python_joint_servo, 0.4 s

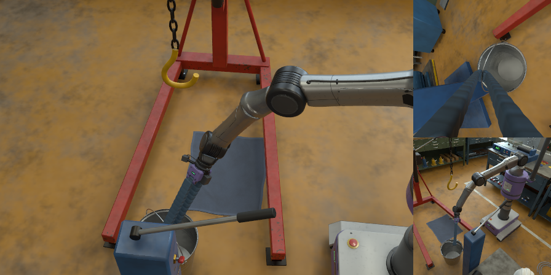R joints 12 103 48 77 33 -45, 971 15 379, 40 45 -79, -46 -65 -61, 0. Torso joints 216. Camera 643 1008 2198, 10 -63 -77, -99 -13 -3
arm.servo_j([0.217, 1.795, 0.844, 1.350, 0.576, -0.780])
arm.gripper.move(0.000)
torso.move(0.216)

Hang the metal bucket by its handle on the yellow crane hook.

arm.servo_j([0.218, 1.683, 1.009, 1.439, 0.562, -0.890])
